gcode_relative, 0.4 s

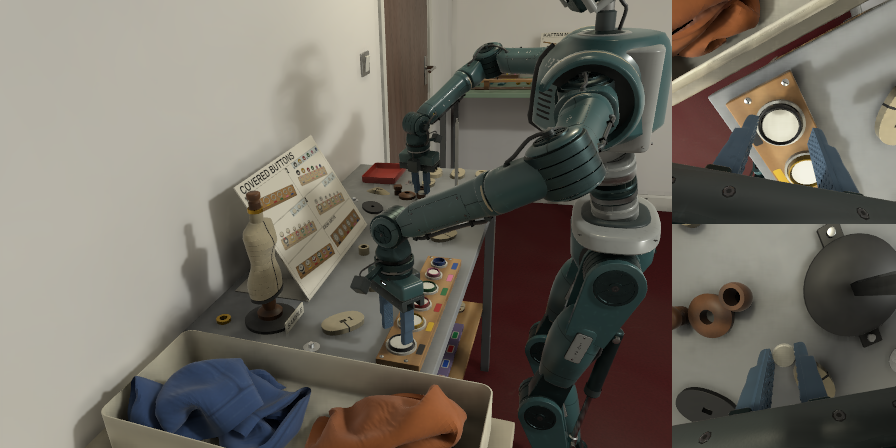R 473 -224 60, -3 -15 -99, -97 22 0, 22. L 336 490 57, 0 0 -100, 78 -63 0, 52. Base. Camera 66 1317 661, 38 -83 -40, -92 -38 -8

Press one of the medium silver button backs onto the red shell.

T1 G91 G1 X-29.2 Y79.2 Z18.7 A-0.2 B-0.1 C19.7 S0.0
T2 G91 G1 X34.5 Y5.2 Z19.4 A-0.2 B0.1 C4.6 S27.7
